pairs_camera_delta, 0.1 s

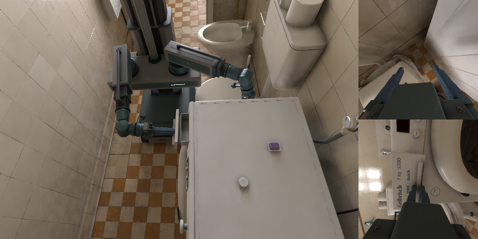R -32 58 988, 100 6 4, -6 50 86, 10. L 420 -78 1226, 33 59 74, -52 76 -38, 80. Camera 1638, -12 -50 -86

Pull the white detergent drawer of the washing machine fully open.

R: position x=-40 y=+1 z=+3 rotation rx=+0.0 ry=+0.4 rz=+0.1 grip=-10 | L: position x=+0 y=-1 z=+0 rotation rx=-0.1 ry=+0.0 rz=+0.0
